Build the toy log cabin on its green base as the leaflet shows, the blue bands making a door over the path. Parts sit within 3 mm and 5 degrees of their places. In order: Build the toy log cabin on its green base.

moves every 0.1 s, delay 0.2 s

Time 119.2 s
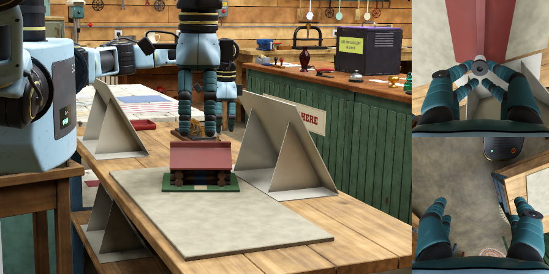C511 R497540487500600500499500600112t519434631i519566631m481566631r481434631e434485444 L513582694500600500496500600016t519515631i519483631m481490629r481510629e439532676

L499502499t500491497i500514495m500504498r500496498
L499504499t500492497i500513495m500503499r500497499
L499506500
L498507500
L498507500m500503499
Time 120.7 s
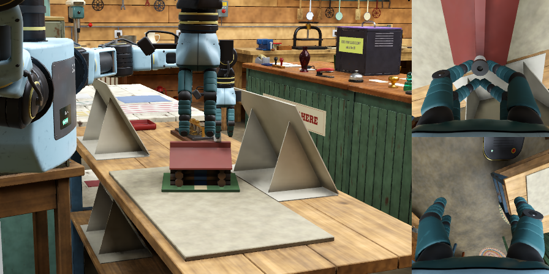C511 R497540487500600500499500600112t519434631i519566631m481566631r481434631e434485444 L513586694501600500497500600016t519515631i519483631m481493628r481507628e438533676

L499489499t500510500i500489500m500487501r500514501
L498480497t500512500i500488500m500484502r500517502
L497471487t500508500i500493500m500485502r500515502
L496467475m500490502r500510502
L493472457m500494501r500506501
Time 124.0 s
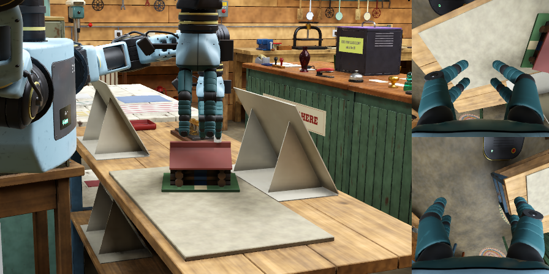C511 R497540487500600500499500600112t519434631i519566631m481566631r481434631e434485444 L503570619500600500497500600040t519528631i519472631m481472631r481527631e449528672

hold
hold
hold
hold
hold
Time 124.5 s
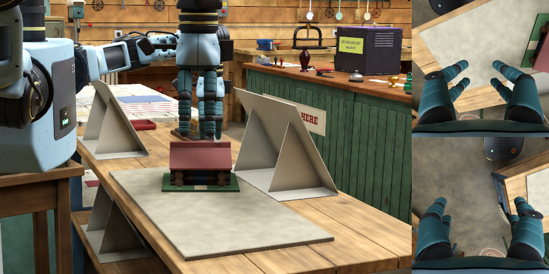C511 R497540487500600500499500600112t519434631i519566631m481566631r481434631e434485444 L503570619500600501497500600040t519528631i519472631m481472631r481527631e449528672

done
